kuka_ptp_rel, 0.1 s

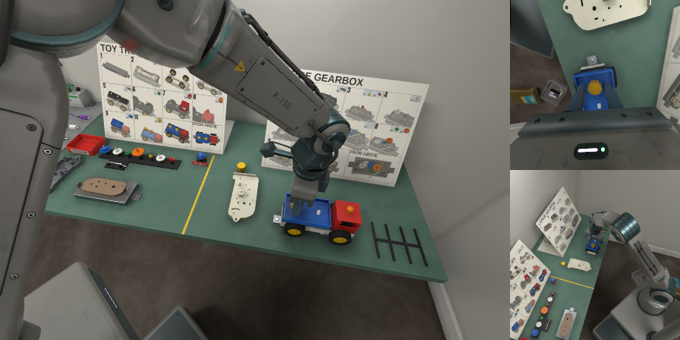R joints -27 40 -39 103 32 49 35, 572 -15 95, 0 0 -100, 89 46 0, 37. Torso joints 501. Camera 266 -129 550, 51 42 -75, 67 -74 5

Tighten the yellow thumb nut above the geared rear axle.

PTP_REL {A1 0.14, A2 0.21, A3 0.09, A4 -0.20, A5 -0.02, A6 0.23, A7 -0.06}
